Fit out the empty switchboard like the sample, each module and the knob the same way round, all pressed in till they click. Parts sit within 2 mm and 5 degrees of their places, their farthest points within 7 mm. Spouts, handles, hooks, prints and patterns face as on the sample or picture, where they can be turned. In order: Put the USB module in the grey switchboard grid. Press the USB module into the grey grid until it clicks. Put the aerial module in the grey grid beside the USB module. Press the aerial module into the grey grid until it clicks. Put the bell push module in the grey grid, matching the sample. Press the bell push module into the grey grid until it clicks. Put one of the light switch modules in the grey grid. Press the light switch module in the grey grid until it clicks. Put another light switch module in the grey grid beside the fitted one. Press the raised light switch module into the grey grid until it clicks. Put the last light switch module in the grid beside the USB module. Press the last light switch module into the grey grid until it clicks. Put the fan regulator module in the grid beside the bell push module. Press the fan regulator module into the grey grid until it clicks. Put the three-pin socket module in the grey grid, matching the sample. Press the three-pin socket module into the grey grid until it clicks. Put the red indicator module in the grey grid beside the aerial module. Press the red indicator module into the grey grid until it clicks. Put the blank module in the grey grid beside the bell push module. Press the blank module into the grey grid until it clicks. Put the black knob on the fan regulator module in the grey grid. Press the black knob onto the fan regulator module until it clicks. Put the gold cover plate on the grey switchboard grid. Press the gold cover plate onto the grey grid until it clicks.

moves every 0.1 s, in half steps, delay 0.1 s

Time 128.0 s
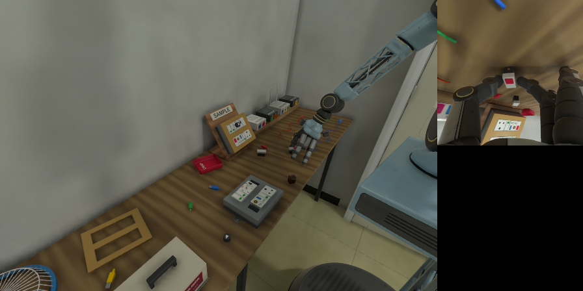C532 R598650484452588503494500400027t500474675i530605672m500524678r470596676e694497448

R500494500t500498500i500511492m500502500r500517490
R500484500i500512491r500516489
R500474500500506500500i500510492r500514490
R499466499500516500500i500507494r500511492
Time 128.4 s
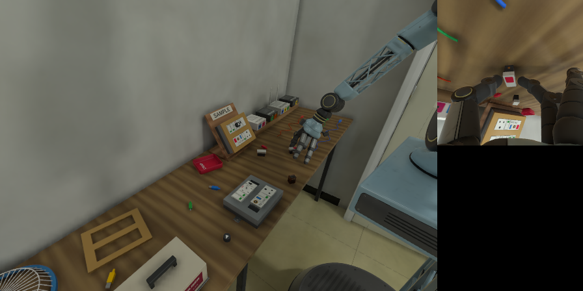C532 R598649484452588503494500400031t500472675i530617664m500526678r470613666e694496448

R497470497500524497500t500496500m500504500
R497482497498532493500t500492500i500502498m500507500r500502498
R497492497497536492500t500490500m500510500r500502498
R499494499497536492500t500491500m500509500
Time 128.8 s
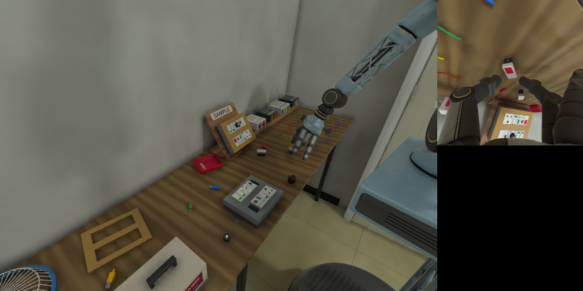C532 R598643483455589510477499403039t500468676i530623659m500530678r470622659e684485445

R499494499497536489500i500503497
R497494500495534487500
R496494499494532486500r500503497
R499494499491534486500
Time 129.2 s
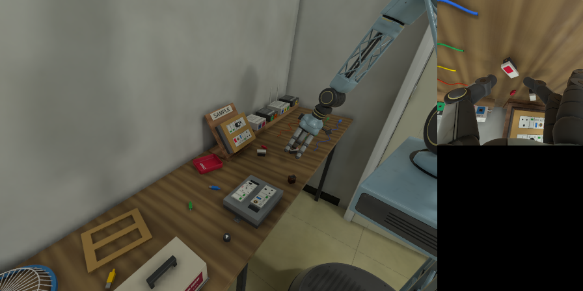C532 R598642483465592518453499412056t500460676i530622659m500539678r470623659e661473443

R497494500491534486500i500504496
R496496502491534486500
R496496502487536485500
R496494502484540485500
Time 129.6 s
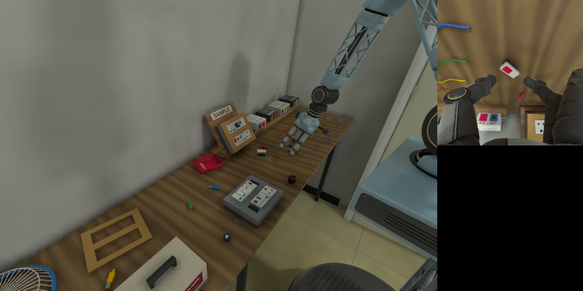C532 R598641483478596519433499426056t500459676i530622659m500539678r470622659e640467439

R496494502482542484500e409492480
R496494502480542484500
R497496503477544484500
R497496503478544488500
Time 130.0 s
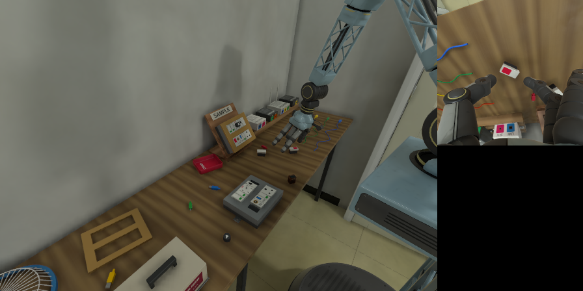C532 R597640484492599511413499450056t500459676i530622659m500539678r470622659e623465436

R497498500486540492500
R500498500493530496500
R500498500496516499500
hold
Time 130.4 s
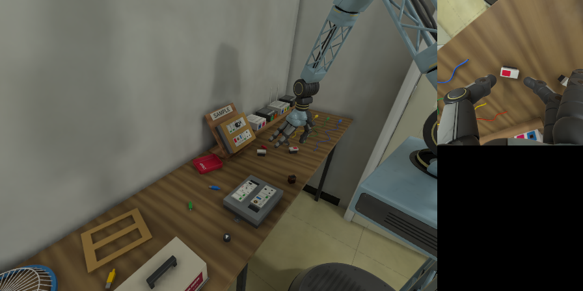C532 R597640484500600501403500477056t500459676i530622659m500539678r470622659e615466435

hold
hold
R500506500500502500500
R501512499500506500500
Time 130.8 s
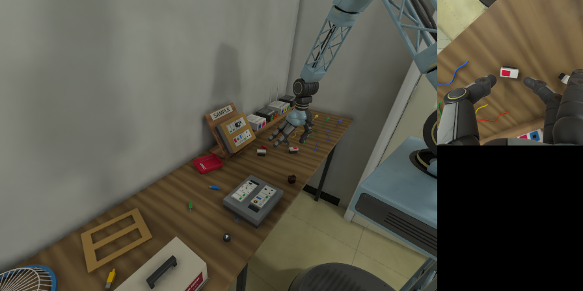C532 R597640484500600500402500479056t500459676i530622659m500539678r470622659e615467436

R503522497500510500500
R503530497500514500500t500501500i500502498m500499500r500503497
R503534500m500498500r500502498
R501532501t500505500i500500499m500493499r500500499
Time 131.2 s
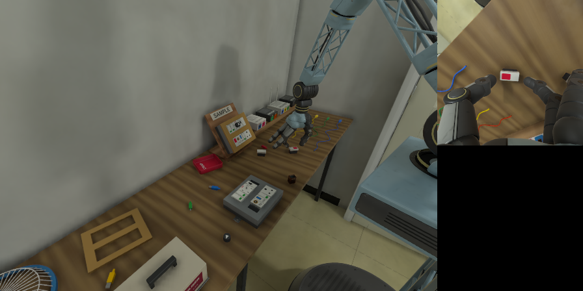C532 R597644483500600500401500486056t500459676i530622659m500539678r470622659e614469438

R500526500t500502500i500503497m500498500r500503497
R500518500t500505500m500496500
Rt500504500m500496501
R500502500t500505500
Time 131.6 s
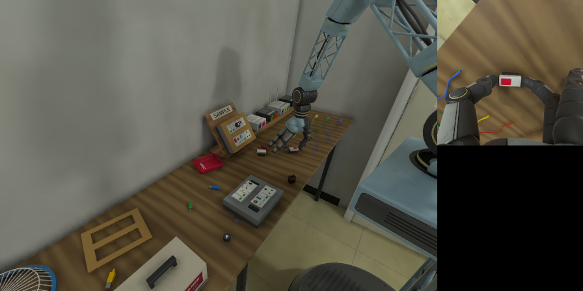C532 R597650483500600500401500487049t500462676i530620661m500535678r470620661e613473441

Ri500504496m500496499r500504497
Rt500506499i500501499m500490498r500500499
R500498500t500509498i500497503m500485496r500495504
R500490500i500494505r500492506
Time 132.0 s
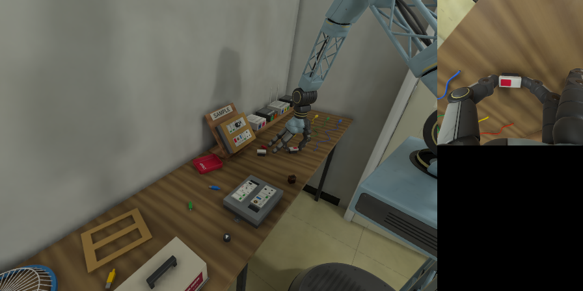C532 R597650483500600500401500487042t500466676i530619662m500531678r470622660e613474442

R500476497t500510498i500493505r500492506
R496456493500496500500t500509498i500493505m500489497r500492506
R490438485500488500500t500507499m500491498r500492505
R478428465500472500500t500506499i500495503m500492498r500492505
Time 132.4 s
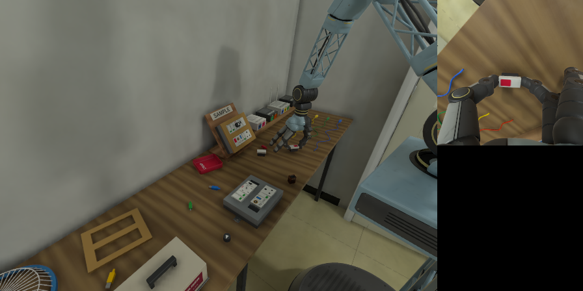C532 R597645483500600500401500486040t500466676i530611668m500530678r470612667e614470438

R466430446500456500500m500493499r500492505
R452448428500446500500t500505499m500494499r500493504
R445466416499440499500t500504499m500495499r500497501
R437484406499434499500t500503499i500501499m500496499r500502498
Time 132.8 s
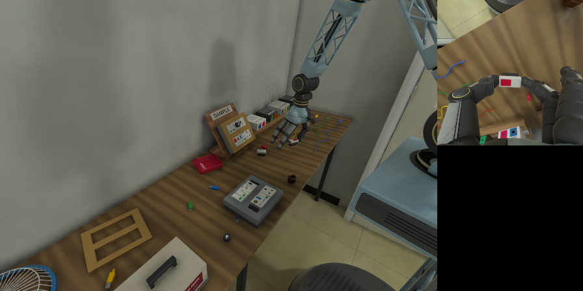C532 R590631472499600500409500458041t500467676i530606671m500531678r470603673e615459426

R434492400500428500500t500502499i500503498r500507496
R433498396500430500500i500505496m500497499r500509495
R433498396497436500500i500505496m500495499r500508495
R431500398497438500500t500505499i500502499m500492498r500503498
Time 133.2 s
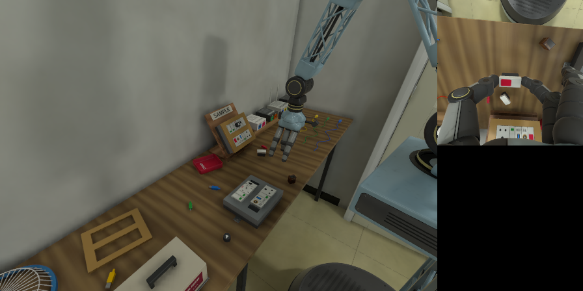C532 R577629452500600501441501419042t500466676i530609669m500531678r470607670e610454417

R433500399499438501500t500507498i500495503m500489497r500496503
R433500396500438500500i500492505r500492505
R433500396500436500500t500507499i500492505m500490498r500492505
R433500396497434500500i500492505r500494503
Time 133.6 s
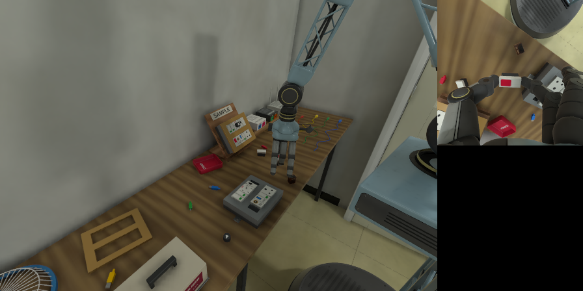C532 R562629430500600501483501401041t500467675i530606670m500531678r470607670e601452410

R431500398497436500500i500493504r500494503
R433500399499436501500t500506499i500496502m500491498r500495502
R434500398499436501500t500504499i500499500m500493498e453504462
R437500403499438501500t500503499i500503498m500495498r500502499e456506468
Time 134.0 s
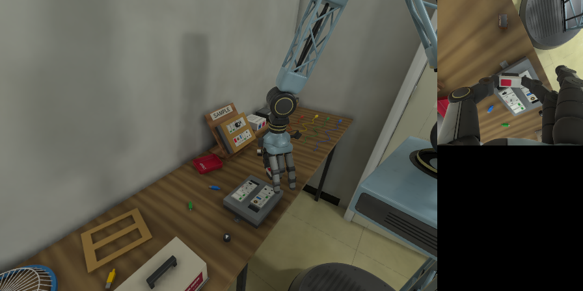C532 R548629408500600500531500405041t500467676i530598675m500531678r470599674e591452402

R440500411499442501500t500502499i500507496m500496499r500508496
R452502431499448501500i500510494m500496499r500511494
R466506446500458500500t500505499m500492498
R470518453499476499500t500508498i500499500m500488497r500499500
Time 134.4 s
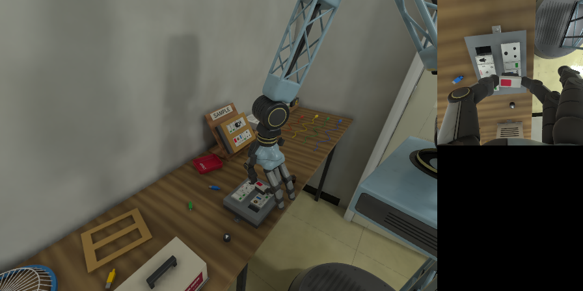C532 R536629389500600500568500426042t500466676i530604671m500531678r470605671e583454396

R470528456t500509498i500493504m500486497r500493504
R478530468499500501500m500487497r500492505
R489524482t500508498i500493504m500489497r500492504
R498512493t500507499i500494503m500491498r500494503
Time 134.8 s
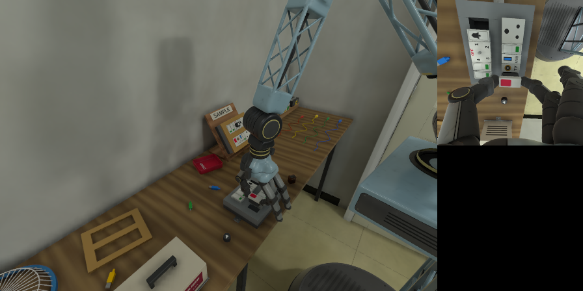C532 R530634380501600500575499434040t500467676i530602673m500530678r470602673e574458394

Rt500506499m500492498
Rt500505499i500499501m500493498r500499500
Ri500502499m500494498r500502499
R500500500t500504499i500505497m500495499r500506497
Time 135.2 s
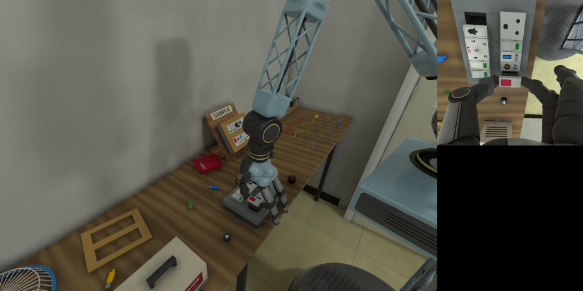C532 R530636379500600500575500434041t500467676i530597675m500531678r470596676e572459393

R500508500i500507496r500507496
R501514501t500505499i500505497m500492498r500505498
R500516503i500501500r500501500
R500514503i500498501r500498501
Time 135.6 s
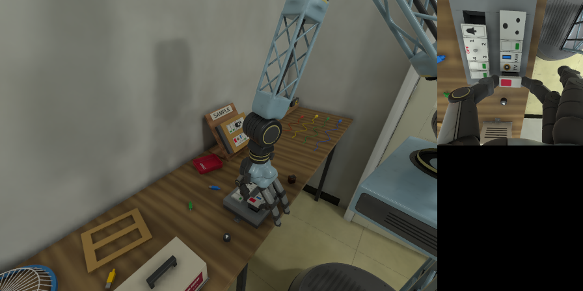C532 R530637379500600500575500434042t500467676i530603672m500531678r470603672e571460393

R500512500
R500512500
R500508500i500498501r500499501
hold
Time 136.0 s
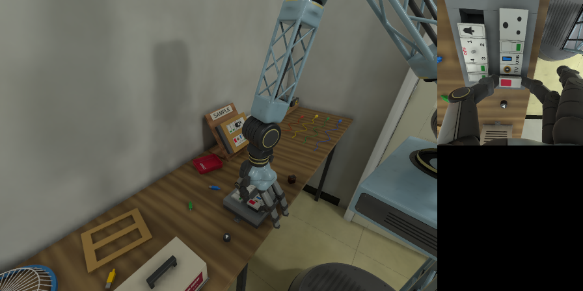C532 R530640379500600500575500434041t500467676i530601673m500531678r470601673e568462392

hold
Rt500503499m500496499r500499500
Rt500501500i500501500m500499500r500500499
Rt500499500m500501500r500501499
Rt500499500
Rt500498500m500501500
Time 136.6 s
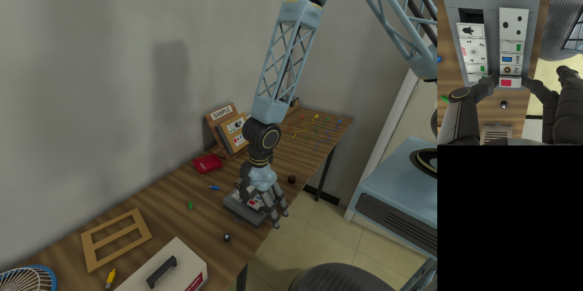C532 R530641379500600500575500434044t500466676i530601674m500533678r470600673e568462392

Rm500501500
Rt500496500m500503500
Rt500497500
Ri500504497r500504498
Ri500514491r500513493
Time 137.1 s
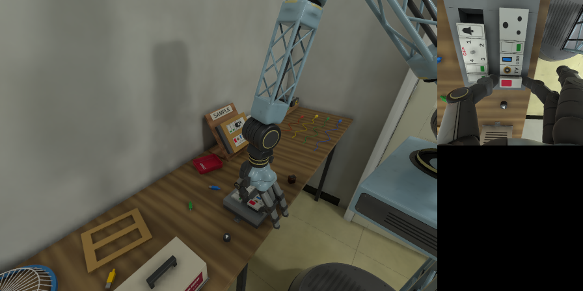C532 R530641379500600500575500434049t500463676i530601674m500535678r470601673e567462392

R500492500i500516490r500515490
R500480500i500514491r500515489
R501474501t500503500i500512490m500496500r500513490
R501476499t500505500i500508493m500495500
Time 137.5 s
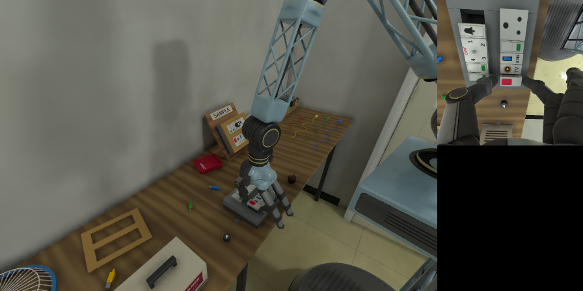C532 R530639380500600500575500434050t500462676i530617664m500536678r470616664e569461392

R501480499m500495500
R501486499t500505500m500495500
R501490499t500505500m500495500
R500492500t500505500m500495500
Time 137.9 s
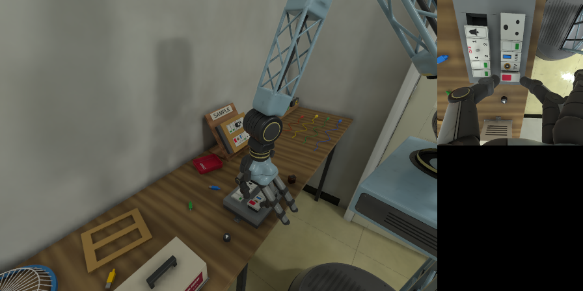C532 R530634379500600500575500434040t500467676i530624657m500530678r470625657e573458393

R501492499t500505500m500495500
R503494497t500505500m500495500
R503496497t500505500m500495500
R503496497t500505500m500495500
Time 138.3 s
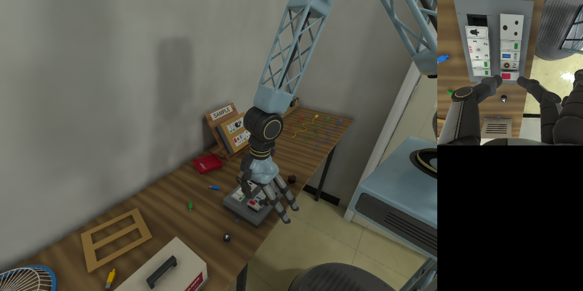C532 R530633379500600500575500434028t500473676i530624657m500524678r470625657e575457393

R503498497t500505500m500495500
R504500496t500505500m500495500
R503504497t500505500m500495500
R503504497t500505500m500495500
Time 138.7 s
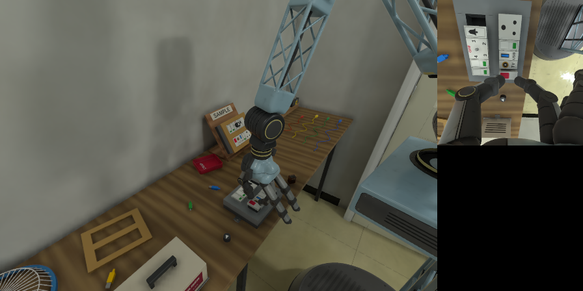C532 R531633378500600500575500434017t500478676i530624657m500518678r470625657e575457392

R503506497t500505500m500495500
R501506499t500505500m500495500
R501508499t500505500m500495500
R501510499t500505500m500495500
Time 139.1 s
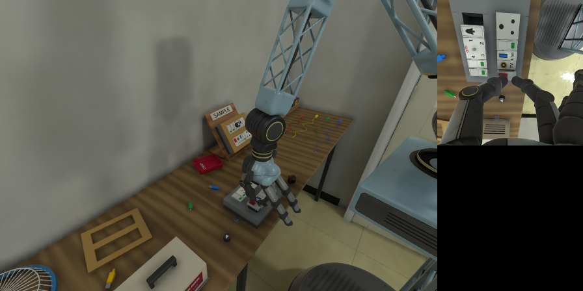C532 R531634378500600500575500434005t500484676i530624657m500512678r470625657e574458392

R501514499t500505500m500496500
R500520500t500505500
R500524500t500503499i500499501m500494498r500499500
R500526500t500506497i500495504m500488495r500496503
